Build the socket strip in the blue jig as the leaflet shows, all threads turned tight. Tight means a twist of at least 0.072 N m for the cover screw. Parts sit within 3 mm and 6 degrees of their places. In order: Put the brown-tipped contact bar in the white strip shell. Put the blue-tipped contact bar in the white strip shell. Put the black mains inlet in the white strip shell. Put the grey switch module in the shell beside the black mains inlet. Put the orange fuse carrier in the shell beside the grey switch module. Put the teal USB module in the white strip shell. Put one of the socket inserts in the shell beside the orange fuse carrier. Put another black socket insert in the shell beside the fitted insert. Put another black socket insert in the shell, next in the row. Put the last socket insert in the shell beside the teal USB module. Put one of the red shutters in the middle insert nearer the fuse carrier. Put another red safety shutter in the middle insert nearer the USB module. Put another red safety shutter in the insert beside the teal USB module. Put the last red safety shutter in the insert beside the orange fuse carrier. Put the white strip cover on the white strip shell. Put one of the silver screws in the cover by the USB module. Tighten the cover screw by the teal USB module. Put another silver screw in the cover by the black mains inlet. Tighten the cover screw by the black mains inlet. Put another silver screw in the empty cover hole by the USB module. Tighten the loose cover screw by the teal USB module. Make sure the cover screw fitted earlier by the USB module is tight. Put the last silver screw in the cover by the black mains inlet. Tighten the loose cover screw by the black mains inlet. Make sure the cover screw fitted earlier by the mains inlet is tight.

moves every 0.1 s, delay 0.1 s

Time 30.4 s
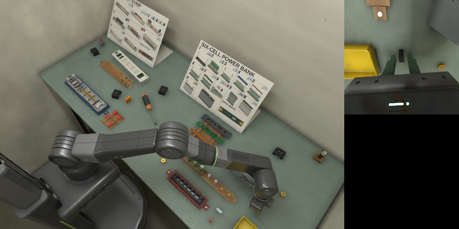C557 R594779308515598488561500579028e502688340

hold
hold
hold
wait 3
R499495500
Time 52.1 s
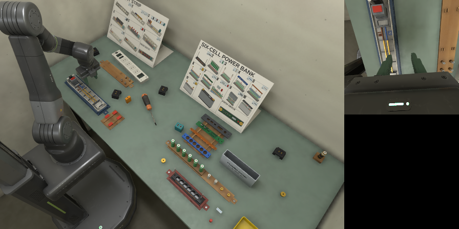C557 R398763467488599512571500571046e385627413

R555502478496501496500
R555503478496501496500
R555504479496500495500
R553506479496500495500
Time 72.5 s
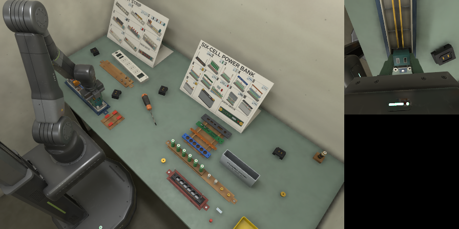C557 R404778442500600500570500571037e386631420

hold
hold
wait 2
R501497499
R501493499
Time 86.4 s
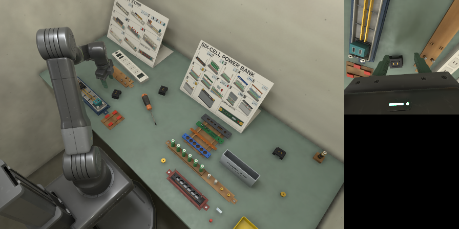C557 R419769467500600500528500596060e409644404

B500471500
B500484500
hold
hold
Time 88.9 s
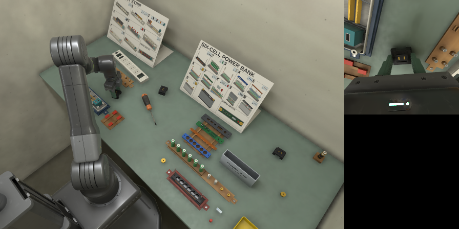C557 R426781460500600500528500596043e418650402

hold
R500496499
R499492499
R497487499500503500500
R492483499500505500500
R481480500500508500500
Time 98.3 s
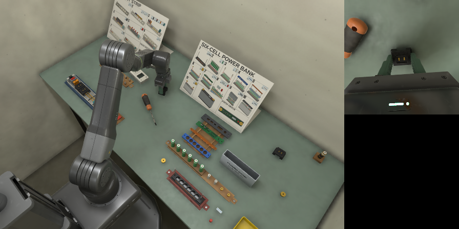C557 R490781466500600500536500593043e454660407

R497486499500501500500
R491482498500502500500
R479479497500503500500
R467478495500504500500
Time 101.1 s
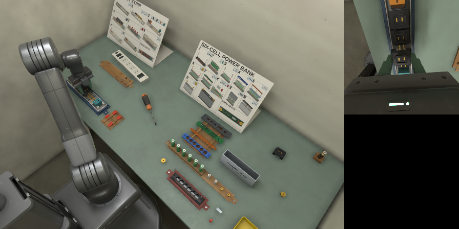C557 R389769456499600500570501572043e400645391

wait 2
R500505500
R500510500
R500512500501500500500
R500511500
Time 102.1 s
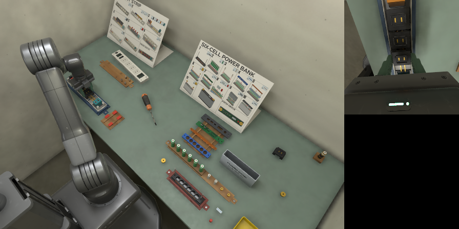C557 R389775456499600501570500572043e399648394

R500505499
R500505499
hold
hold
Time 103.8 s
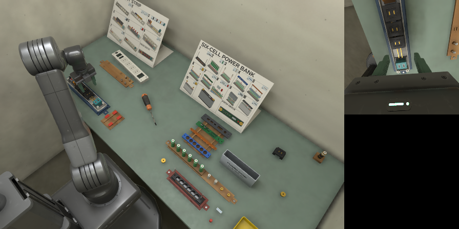C557 R395761454499600502575500566060e407638383

R550478482502509501500
R551482481501509501500
R553486481501509501500
R553489481502509500500
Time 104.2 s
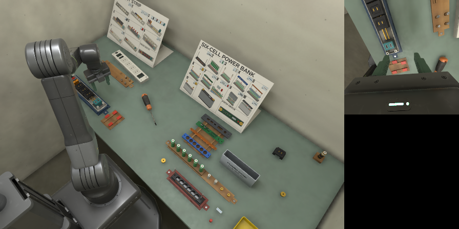C557 R418749446496600505584500554060e418630373

R554490480502509500500
R554491480502509500500
R554493481502509501500
R554495481502509501500
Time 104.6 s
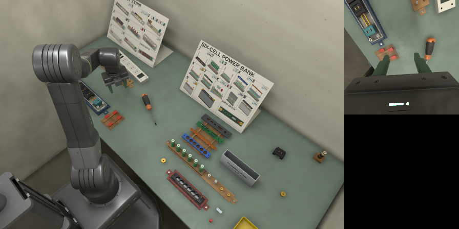C557 R440745438496600509590500543060e428626364

R555495481502509500500
R555496480501509500500
R555497480502509500500
R555498481502509500500
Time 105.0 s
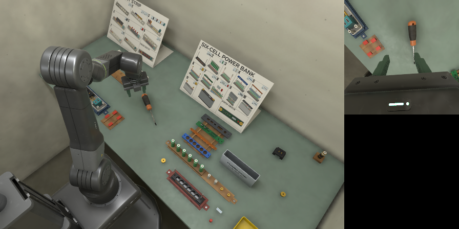C557 R461743431496599512595500532060e436624359

R554499481502509500500
R555500481502510499500
R555500481502510499500
R555500481502509500500
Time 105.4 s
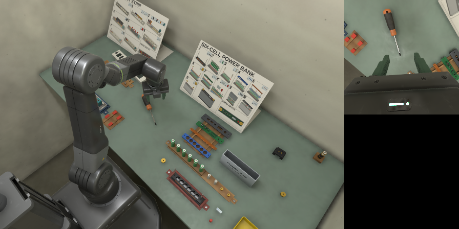C557 R487743421497599516599500517060e444625357

R555502481502509500500
R555502481502509499500
R554502481502509499500
R554503481502509499500
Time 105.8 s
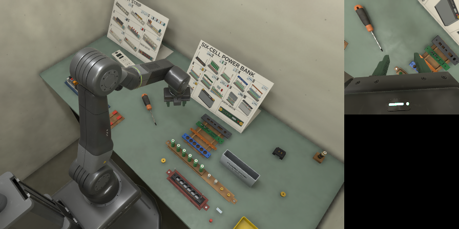C557 R510743413499598520600500503060e454627358

R554504481502509500500
R554504481502509500500
R554504480502509499500
R554505480502509499500
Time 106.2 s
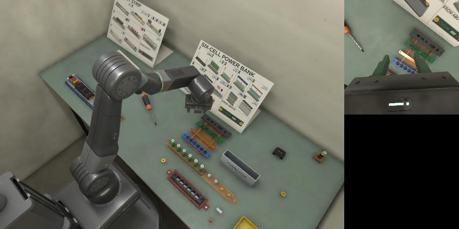C557 R531745406501597522600501492060e467631358

R554505481502509499500
R554506481502509499500
R553506481502510499500
R553507480502510498500
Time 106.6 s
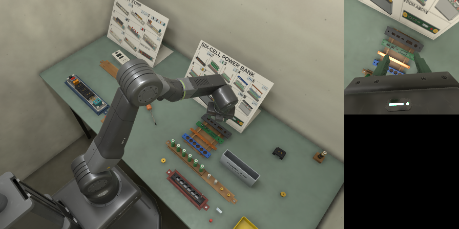C557 R557747397505597525597501477060e481638358

R553508481502509498500
R553508481501509499500
R553509481502509499500
R553510481502509498500
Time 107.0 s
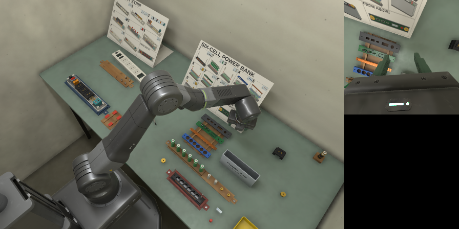C557 R580751389510596526593501464060e496648356

R553511481502509498500
R552512482502509498500
R552514482502509498500
R551515482502509498500
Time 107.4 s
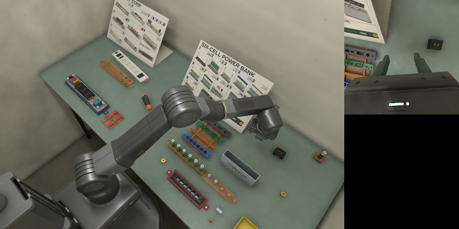C557 R604756381515595528588500452060e510662353

R549518482502509498500
R546521484502509498500
R536523487501508498500
R523522491501506498500
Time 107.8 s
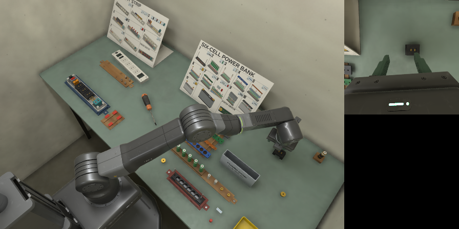C557 R625764373520594528581501441060e524682350

R512517496501504499500
R504512499
R500507500
R498503500
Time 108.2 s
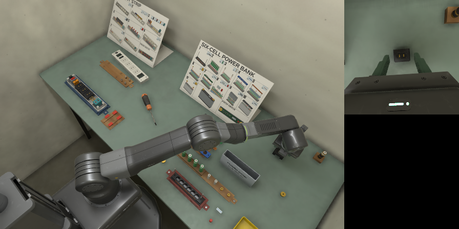C557 R632772370522594528577501436060e529694350

hold
hold
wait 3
R498498501
R497498501
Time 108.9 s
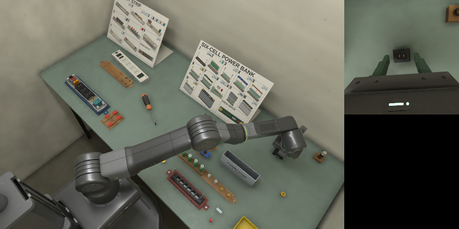C557 R632773370522593528577500436060e529694350

hold
hold
hold
R499507500
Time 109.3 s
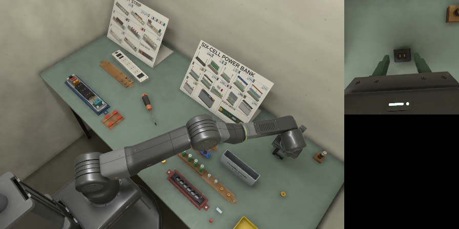C557 R632773371523593528577500436060e528693350

R499514500
R499514499
R499508499
R499506500
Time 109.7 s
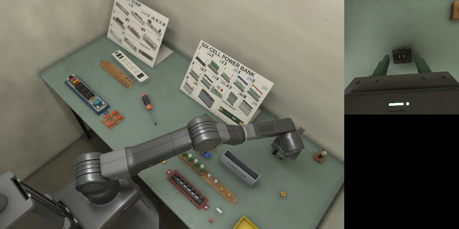C557 R632778371522593528577501436060e529696350

R499506500
hold
R498500500
R498498500500500499472
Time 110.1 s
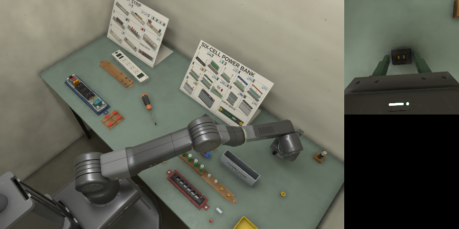C557 R632781370522593528577501436060e530697350

hold
hold
hold
hold
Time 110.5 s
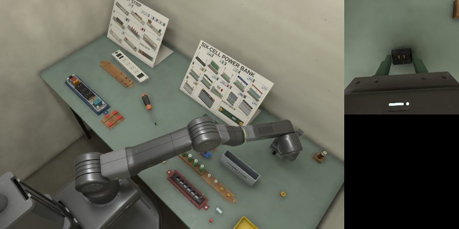C557 R632780370523593528577500436050e529696350

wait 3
R499496500
R498492501500499500500
R495485502500498500500
R489479503500497500500
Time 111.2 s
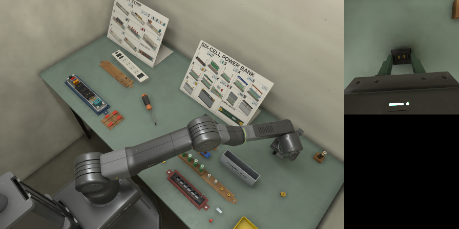C557 R632780371523593528577500436043e529696350

R476474507500494500500
R463473512500492500500
R453475516500491500500
R448479517500491501500
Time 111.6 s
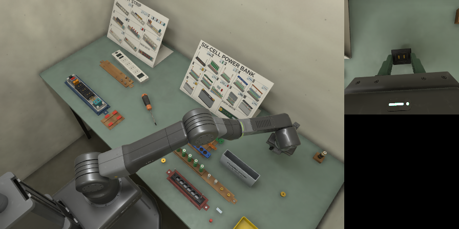C557 R625771373521593529581500441043e523681350

R446483518500490501500
R445485518500490500500
R444487518500490500500
R444488518500490501500
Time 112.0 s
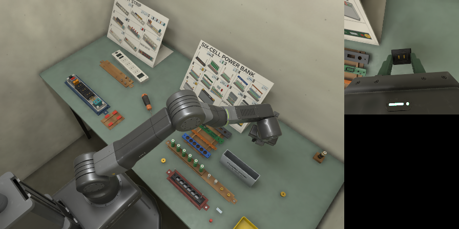C557 R601762381517593532589500455043e510661353

R444489518500490501500
R444490518500490500500
R444491518500491500500
R444492518499491501500
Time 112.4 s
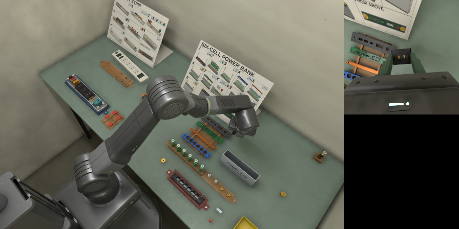C557 R577758389512593534595500468043e496648355

R444493518499490501500
R443493519500490500500
R443494519501490500500
R444494518500490501500
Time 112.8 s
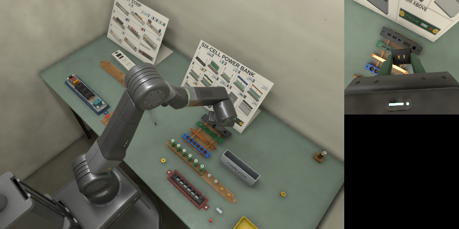C557 R554755397507593535598499482043e482638356

R444495517500490501500
R444496518500490500500
R443496518500490500500
R444496518500490501500
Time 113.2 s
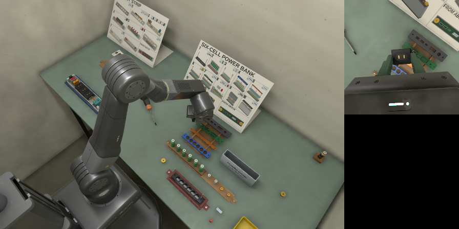C557 R530753405502593536600500496043e469632357

R444496518501490501500
R444497518501490500500
R444498517500490500500
R444498517500490501500
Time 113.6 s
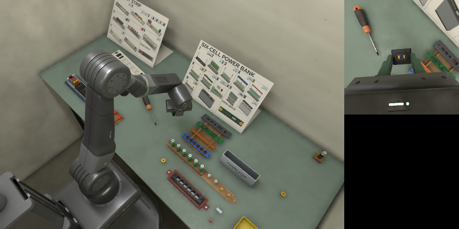C557 R506752413497593536599499511043e457627357

R444498517500490501500
R444499517500491500500
R444500518500491500500
R444500518500490501500
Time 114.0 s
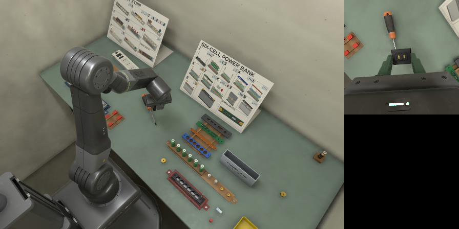C557 R483752421492593535597499525043e446625358

R444500518501490501500
R444501517501490501500
R444502517501490500500
R445502518500490500500
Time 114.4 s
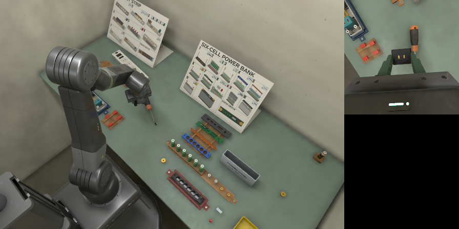C557 R459752428487593533592500538043e437624359

R445503518500490501500
R445504518500490501500
R445505517500490501500
R445506517500490501500
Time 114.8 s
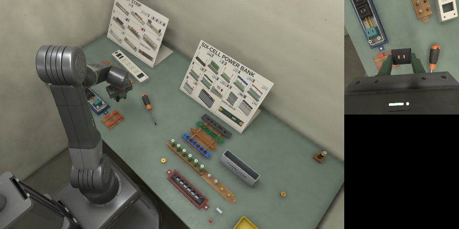C557 R435754436482594531586500551043e429625363

R445508517501490501500
R446510518501491501500
R449514517500491500500
R454517515500491500500
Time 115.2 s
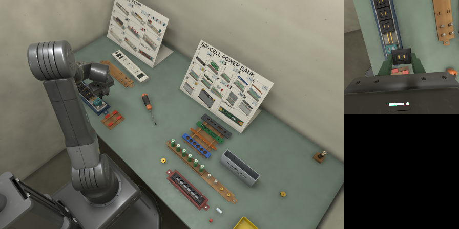C557 R412758444478593528578500563043e420629371

R467519511501493501500
R481519507501495501500
R492516503
R498511500
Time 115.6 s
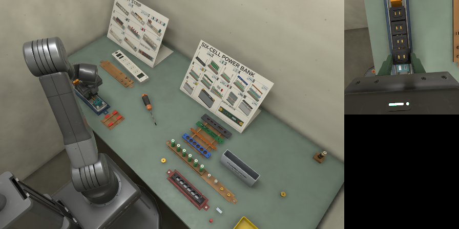C557 R397766448475593526571500571043e412634380

hold
R501501499
hold
hold
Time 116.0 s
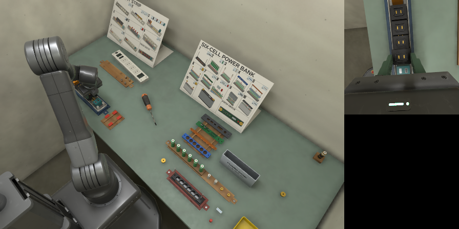C557 R396769449474593526570500571043e411636382

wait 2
R502499499
R502500499
R502500499
hold
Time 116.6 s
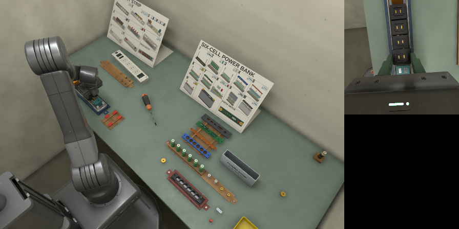C557 R396769449474593526570500571043e411636382

hold
R501504499
R501509498
R501512498
R501511499
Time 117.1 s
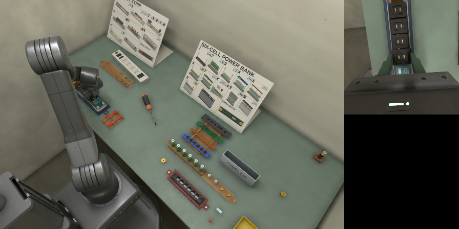C557 R397771448475593526570500571043e411637384

R501509499
R500507499
R500506499
R500506499
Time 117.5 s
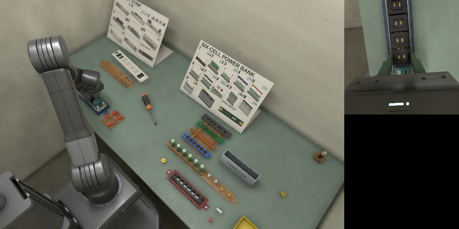C557 R397775448475593526570500571043e410639387

R501505500
R501505500
R501503499
R501501499500500500500
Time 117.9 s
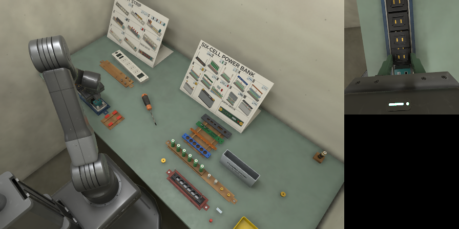C557 R397778448474593525570500571043e410641389

hold
hold
R500500499500500500510
hold
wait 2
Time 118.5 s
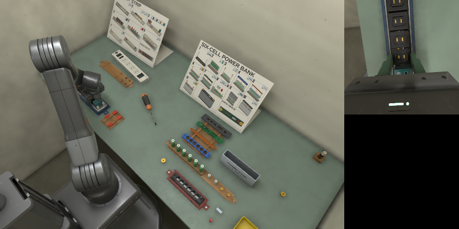C557 R397778448474593525570500572044e410641389

hold
hold
R501493499
R501481499
R503472496499500499483
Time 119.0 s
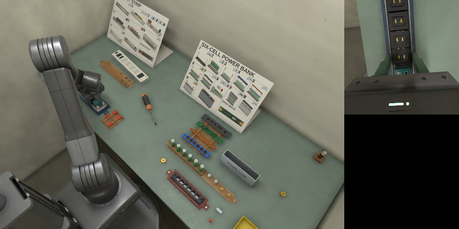C557 R397777448474593525570500571053e410640388

R508469489497500496500
R515473479495500494500
R523481468494500494500
R529490461493500493500
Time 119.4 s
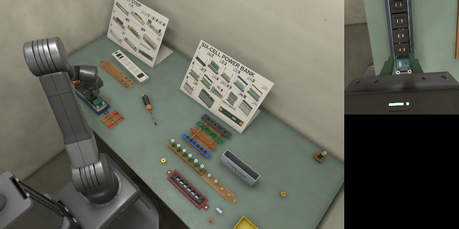C557 R400765444479595521570500572036e413633378

R531498459493500493500
R530505459493500493500
R530511459493501493500
R528515462493501493500
